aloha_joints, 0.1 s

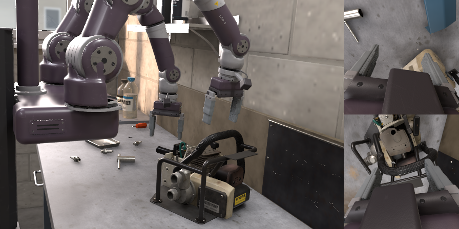R joints -7 21 32 82 12 47 -99, 471 -104 1161, -4 14 -99, 99 15 -2, 94. L joints 0 31 36 91 0 23 50, 435 190 1039, -1 0 -100, 77 -63 -1, 94. Torso joints 912. Base. Camera -170 -1051 1394, 44 87 -20, 90 -44 5
[0.002, 0.545, 0.626, 1.585, 0.004, 0.397, 0.878, 1.00, -0.126, 0.375, 0.550, 1.435, 0.202, 0.814, -1.734, 0.99, 0.912, 0.000, 0.000, 0.000]

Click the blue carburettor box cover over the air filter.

[0.031, 0.605, 0.620, 1.535, 0.019, 0.392, 1.237, 1.00, -0.122, 0.385, 0.549, 1.419, 0.215, 0.840, -1.913, 1.00, 0.912, 0.000, 0.000, 0.000]
